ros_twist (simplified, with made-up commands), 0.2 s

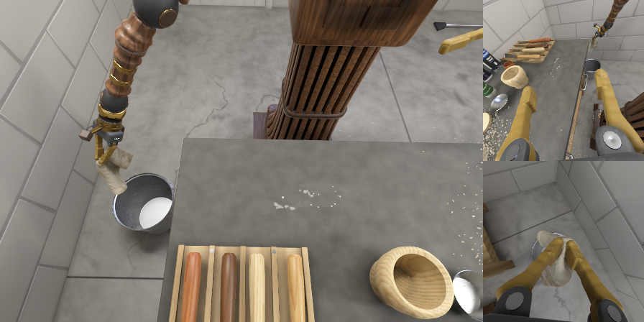R 377 -748 663, 49 -41 -77, -64 -77 0, 3. L 389 106 1062, 34 -84 -43, -92 -39 4, 100. Camera 753 -300 1378, -46 0 -89, -2 100 1

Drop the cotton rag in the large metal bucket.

right_twist: {linear: {x: 0.001, y: -0.002, z: -0.061}, angular: {x: 0.00, y: 0.00, z: 0.00}}
right_gripper: {position: 0.002}
left_twist: {linear: {x: 0.001, y: 0.005, z: -0.061}, angular: {x: 0.00, y: 0.00, z: 0.00}}
left_gripper: {position: 0.100}
